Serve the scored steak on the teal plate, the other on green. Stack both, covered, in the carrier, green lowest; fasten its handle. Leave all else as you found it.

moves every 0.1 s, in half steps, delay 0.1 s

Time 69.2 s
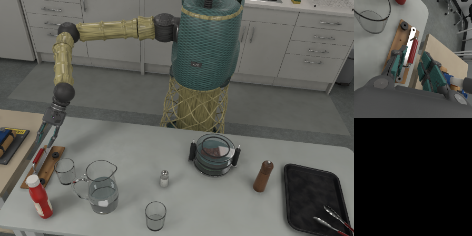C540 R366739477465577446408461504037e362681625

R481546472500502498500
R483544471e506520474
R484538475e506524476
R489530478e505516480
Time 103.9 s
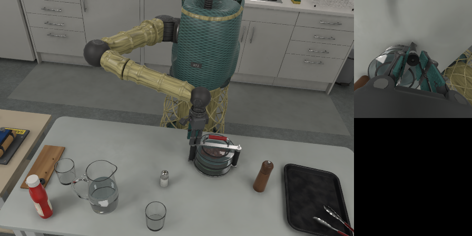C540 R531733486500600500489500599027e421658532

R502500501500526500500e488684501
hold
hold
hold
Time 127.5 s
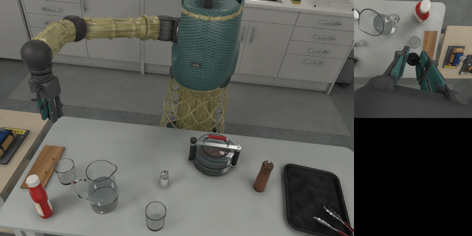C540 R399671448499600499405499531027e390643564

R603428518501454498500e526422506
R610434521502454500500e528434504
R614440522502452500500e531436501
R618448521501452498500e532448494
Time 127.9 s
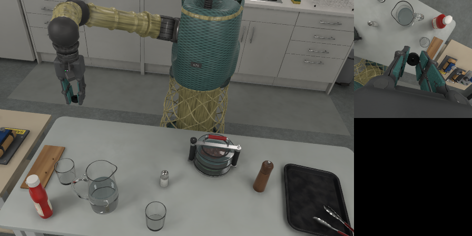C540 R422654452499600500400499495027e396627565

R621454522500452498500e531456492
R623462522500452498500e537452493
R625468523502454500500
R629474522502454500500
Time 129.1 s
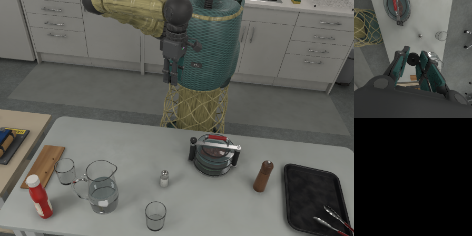C540 R505640467500600500459500409027e423609551

R625532523500452500500
R623538524501454498500
R617546523501454498500
R612554520500452498500
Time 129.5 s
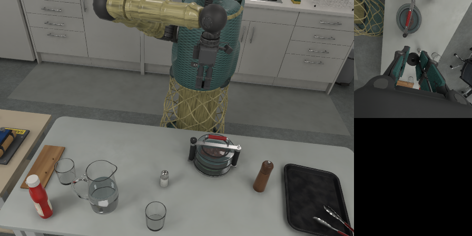C540 R532647472500600500495500400027e436610541

R610562521500452498500e562536452
R606570520500454500500e563542454
R597582518500454500500
R589590518500454498500
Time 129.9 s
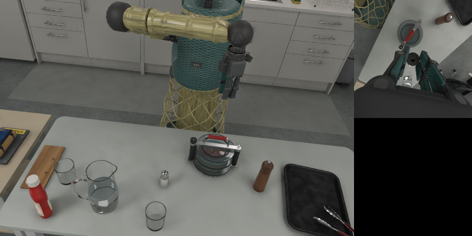C540 R557661476500600500531500405027e451617530

R580596516500460498500
R569604512500464498500
R556614511500470498500
R543618508500478500500
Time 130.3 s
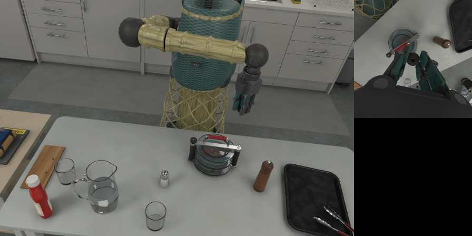C540 R575683479500600500560500420027e463629522

R530616505500484500500
R519610504498490499500
R511590503e505552486
R504564501
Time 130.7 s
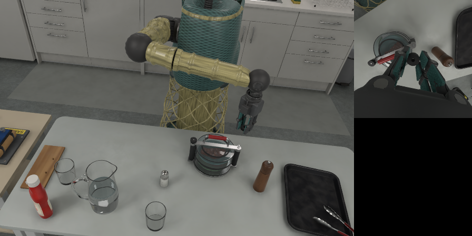C540 R582708480500600500570500428027e468642517

R500532500
R500508500500500500500
hold
hold
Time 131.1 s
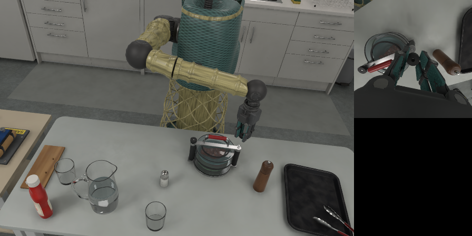C540 R583717480501600500570499429027e468647516

hold
hold
R498500500
hold
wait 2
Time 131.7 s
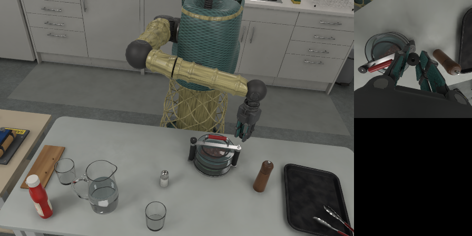C540 R583717480501600500570499429027e468647516

R499520502
R497542503
R497548503
R499538502
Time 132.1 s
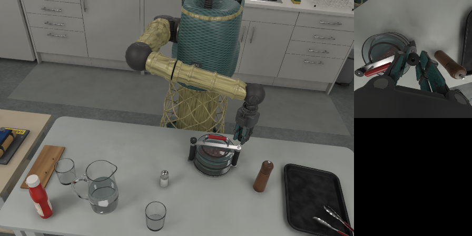C540 R582723481501600500570499429027e468649515

R500520502
hold
R500500500
hold
R500500500500498500500
R500506500500490500500
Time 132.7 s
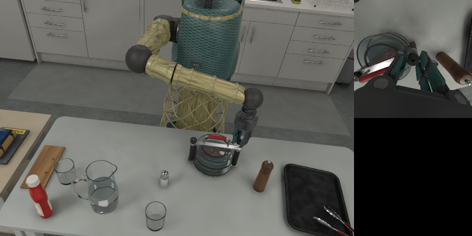C540 R582727481501600500570499429027e468652515

R502512500500476500500
R502512500500444500500
R500508500500414500500
R500506500498402500500
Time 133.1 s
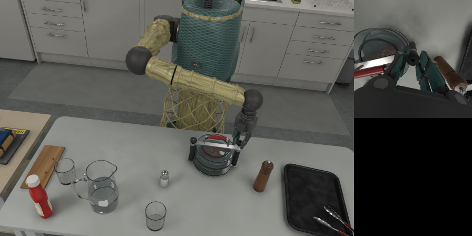C540 R582729481501600500585499447027e468654514

R500506500498398500500e498520499
R500506502500398502500
R500506502500398502500
R500504500498398500500
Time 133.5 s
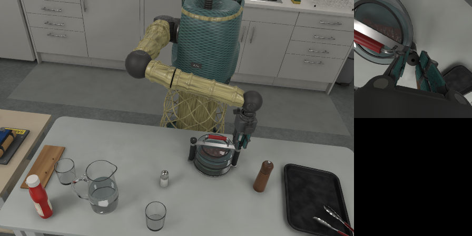C540 R582731481501600500598499521027e468658514

R500504500498398500500
R500506500500416500500
R500512500500456500500
R500514500500486500500
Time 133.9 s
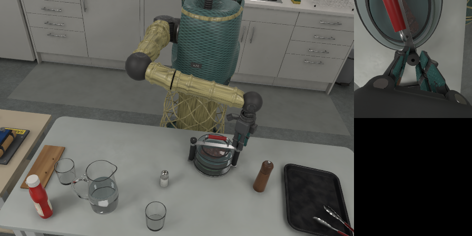C540 R582732481501600500559500581027e467661514

hold
hold
R498506500500544500500e500508498
R500504500500588500500
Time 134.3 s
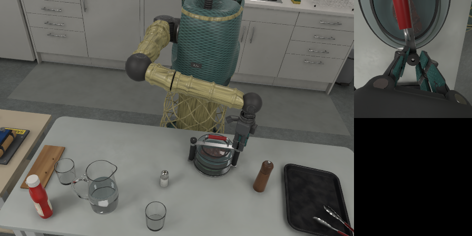C540 R583733481501600500553500585027e467661514

R500504500500602500500
R500504500500604500500
R500504500502604500500
R500504500502602500500
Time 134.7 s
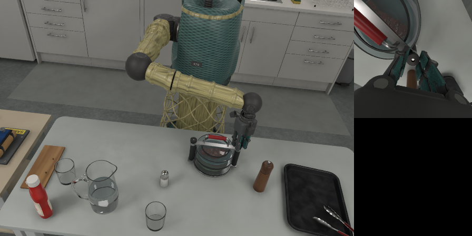C540 R583733481501600500596500529027e468660514

R500504500502602500500
R500504500502604500500
R500504500500604498500e499494502
R500504500500602498500
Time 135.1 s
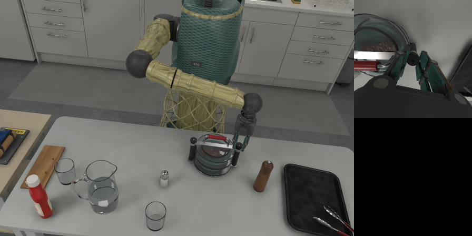C540 R583733481500600500589500454027e468657514

R500504500501604498500
R500504500500604498500
R500504500500604500500
R500504500500604500500e502488501
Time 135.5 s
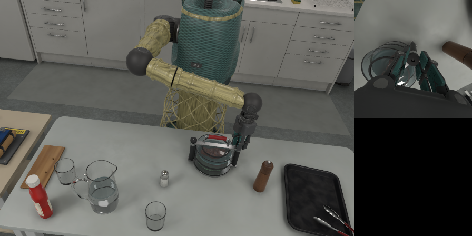C540 R582733481500600500531500405027e469654514

R500504500500602500500
R500504500500602498500
R500504500500604498500
R500504500502604500500
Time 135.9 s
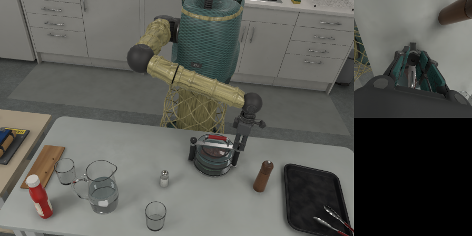C540 R582733481500600500456500410027e470651515

R500504500502604500500e504488501
R500504500502604500500
R500504500501604498500
R500504500500602498500
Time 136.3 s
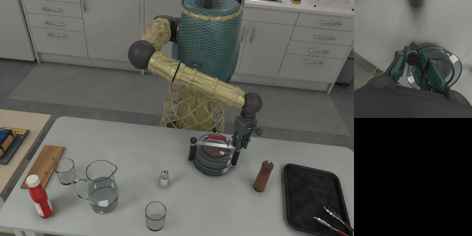C540 R583733481500600500406500467026e471647515

R500504500500602500500
R500504500502604500500
R500504500501604498500
R500504500500604498500e507480504
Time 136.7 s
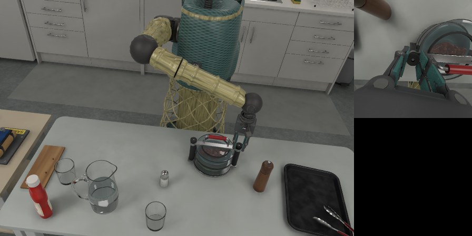C540 R583733481500600500409500542026e473641516

R500504500500604500500
R500504500500602500500
R500504500500602500500
R500504500500594500500
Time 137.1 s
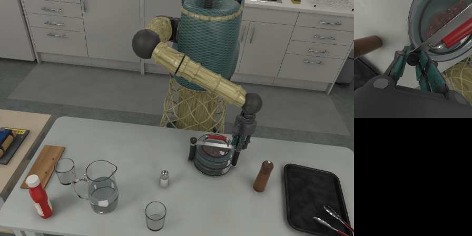C540 R583733481500600500465500594026e475635517

R498504500500558500500
hold
hold
R498504500500502500515
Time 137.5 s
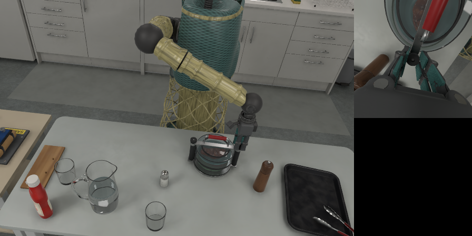C540 R583733481500600500508500600026e477631519

hold
R500504500
hold
R500500500500500500500
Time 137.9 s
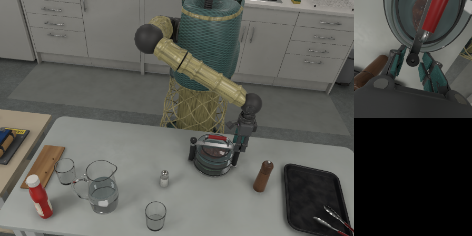C540 R582734481500600500509500600042e477631519

R500494500500472500500
R500486500500432500500
R502482501500406500500
R502482501500400500500
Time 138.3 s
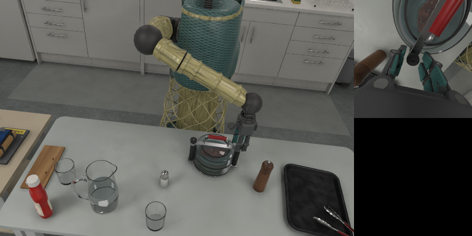C540 R582732481500600500484500599042e476633518

R502484500500400500500
R500492500498398500500e484530494
R500498500498400500500e486532493
R500500500500400500500
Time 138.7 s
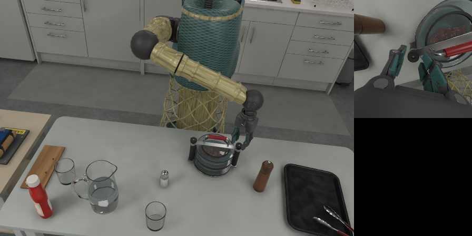C540 R583729481500600500419501559042e473638517

R500500500500400500500
R500500500500400500500
R500500500500398500500
R500500500498398500500
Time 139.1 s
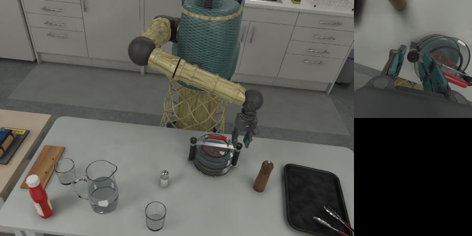C540 R583729481501600500401501486042e471644516

R500500502498400500500
R500500502500400500500
R500500500500400500500e495528495
R500500500498398500500
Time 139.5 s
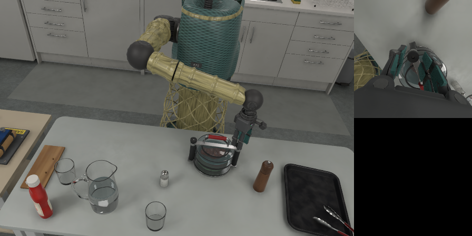C540 R583729481501600500439500421042e469648515

R500500500498398500500
R500500500500400502500
R500500500500400502500
R500500500500400500500
